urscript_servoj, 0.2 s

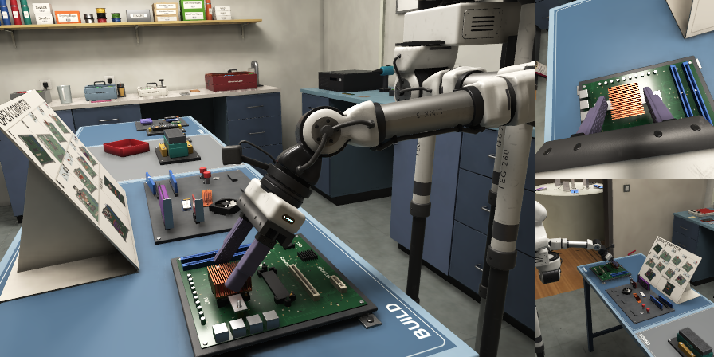R joints -93 96 95 103 98 46 -21, 754 351 53, 63 6 -78, 10 -100 0, 60. Torso joints 639. Base. Camera 805 848 335, -21 -93 -30, -97 23 -5
servoj([-1.6271, 1.6751, 1.6644, 1.7975, 1.7134, 0.8034, -0.3601])
rq_move(116)
set_torso([0.639])
set_base([0.000, 0.000, 0.0000])

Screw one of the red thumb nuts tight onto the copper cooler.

servoj([-1.6307, 1.7007, 1.6382, 1.8062, 1.6906, 0.8250, -0.3726])
